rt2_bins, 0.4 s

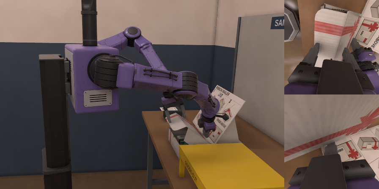R 645 -31 70, 21 37 -91, 18 90 40, 0. L 492 17 170, 31 -8 -95, 92 -23 32, 71. Base. Camera -151 -1120 603, 36 90 -24, 93 -36 2

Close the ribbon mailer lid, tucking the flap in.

0 128 128 128 128 128 128 254 135 126 116 122 107 129 72 128 128 128
